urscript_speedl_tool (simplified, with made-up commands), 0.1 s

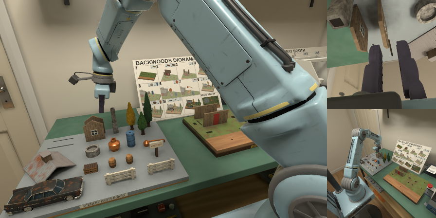R -226 226 571, -19 98 -6, 30 0 -95, 17. Base. Camera 370, -1 39 92, 100 3 0

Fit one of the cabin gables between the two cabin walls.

speedl(in_tool([-0.089, -0.013, 0.079, 0.00, 0.00, 0.00]), a=5)
rq_move(195)
set_base([0.000, 0.000, 0.00])
